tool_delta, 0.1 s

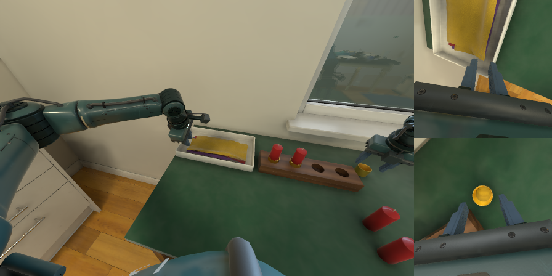R 603 415 366, 15 96 22, 81 1 -59, 57. L -74 372 454, 11 93 36, -25 38 -89, 21. Base. Camera 481, 0 62 78, 100 0 0

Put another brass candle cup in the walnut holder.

R501500506500500500500 B500500500
